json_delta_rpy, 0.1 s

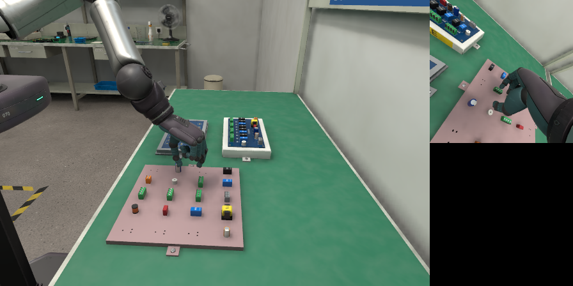R 554 23 57, 0 0 -100, 100 0 0, 21, tips 15 22 125, 15 72 125, 6 43 74, -10 40 66, -21 39 60. Base. Camera 646 -589 422, -4 89 -45, 100 6 2

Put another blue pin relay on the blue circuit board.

{"arm": {"position": {"x": 5.7, "y": -23.0, "z": 0.0}}}
